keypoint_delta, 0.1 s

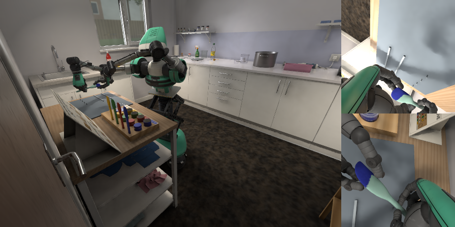R -660 362 1129, -6 85 52, 20 52 -83, 1, tips 18 35 105, 19 57 107, 7 45 62, -10 43 56, -22 41 51. L -569 325 1127, -95 31 -3, -21 -70 -69, 28, tips 15 -26 124, 24 -69 126, 6 -68 125, -10 -40 66, -21 -39 60. Base. Camera 1347, -1 46 89, 100 3 0

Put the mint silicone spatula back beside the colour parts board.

R500500500500503496499498504t501506497i501494497m500500500r499500500l500500500 L499500500500498497502504503t500500500i500500500m500500500l500500500 B500500500
